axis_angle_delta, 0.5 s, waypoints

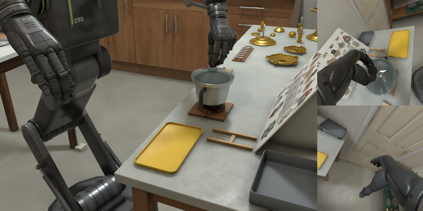R 424 -379 320, 0 0 -100, 100 0 0, 96, tips 15 -12 123, 21 106 124, 4 106 125, -13 107 122, -28 104 102. L 412 238 195, -8 -12 -99, -84 54 0, 26, tips 15 -23 124, 24 -64 126, 6 -64 125, -10 -43 56, -22 -42 51. Base. Camera 991 -700 584, -59 67 -46, 76 65 -3

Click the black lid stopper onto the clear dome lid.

right position: 0.0 0.0 0.0; rotation: 0.90 0.25 -0.36 0.2
left position: 0.0 -0.1 -1.2; gripper: 1.2; thumb: 0.1 -2.1 -0.5; index: -0.2 0.9 -0.3; middle: -0.1 1.1 -0.5; ring: 0.0 0.0 0.0; little: 0.0 0.0 0.0
base: 0.0 0.0 0.0
